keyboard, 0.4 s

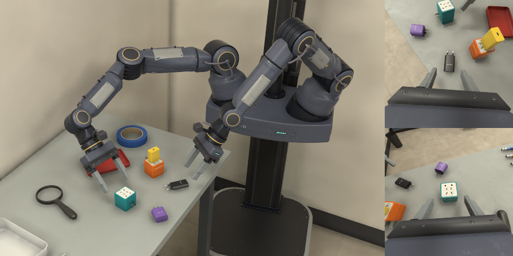R -203 1117 1384, 55 71 -45, -63 0 -77, 76. L 34 1123 1467, -53 82 -21, -38 0 93, 60. Camera 1983, 2 55 84, 100 -3 0

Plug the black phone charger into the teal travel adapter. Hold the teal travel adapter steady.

R> d20 f27 s17 L> a19 f34 s6 q1
